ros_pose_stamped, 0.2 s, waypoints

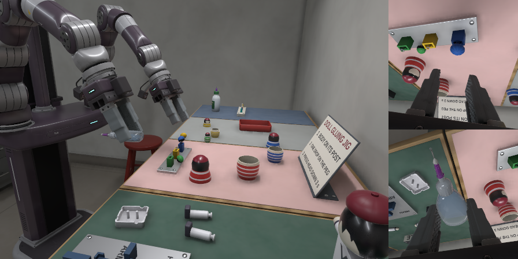R 618 -227 146, 46 8 -89, -17 99 0, 38. L 592 28 116, 56 -8 -83, 13 99 -1, 37. Base. Camera 995 -635 324, -45 84 -30, 88 47 1
right_pose: {position: {x: 0.6185, y: -0.2268, z: 0.1460}, orientation: {x: -0.084, y: 0.967, z: 0.020, w: 0.239}}
right_gripper: {position: 0.0380}
left_pose: {position: {x: 0.5924, y: 0.0276, z: 0.1163}, orientation: {x: 0.060, y: 0.954, z: -0.026, w: 0.294}}
left_gripper: {position: 0.0375}
base: {forward: 0.0000, left: 0.0000, turn_left: 0.000}

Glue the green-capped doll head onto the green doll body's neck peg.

right_pose: {position: {x: 0.6184, y: -0.2269, z: 0.1460}, orientation: {x: -0.084, y: 0.967, z: 0.019, w: 0.239}}
right_gripper: {position: 0.0368}
left_pose: {position: {x: 0.5706, y: 0.0748, z: 0.1066}, orientation: {x: -0.014, y: 0.958, z: 0.000, w: 0.286}}
base: {forward: 0.0002, left: -0.0002, turn_left: 0.000}
